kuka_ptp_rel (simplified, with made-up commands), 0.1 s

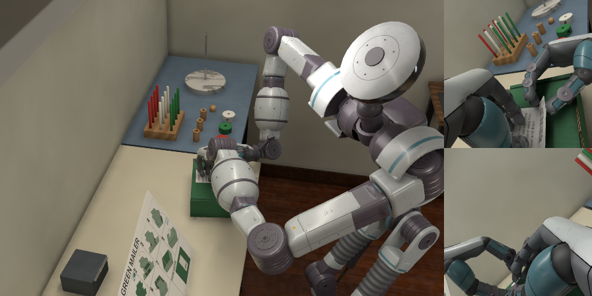R joints 75 94 -125 125 91 77 48, 406 -430 913, 76 64 -5, 64 -75 18, 18, tips 19 39 153, 30 78 154, 6 77 154. L joints 91 -1 -88 99 55 -58 19, 468 -400 903, 1 -6 -100, -13 99 -6, 17, tips 21 -40 153, 30 -78 155, 6 -78 154. Torso joints 468. Base. Camera 1076 1097 2243, -32 -73 -60, -92 38 3

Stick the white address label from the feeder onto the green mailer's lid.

R: PTP_REL {A1 -0.18, A2 0.12, A3 -0.08, A4 0.29, A5 -0.15, A6 0.17, A7 -0.17}
R: GRIP(20.7)
L: PTP_REL {A1 0.00, A2 -0.01, A3 0.00, A4 -0.05, A5 0.03, A6 0.02, A7 -0.04}
L: GRIP(20.6)
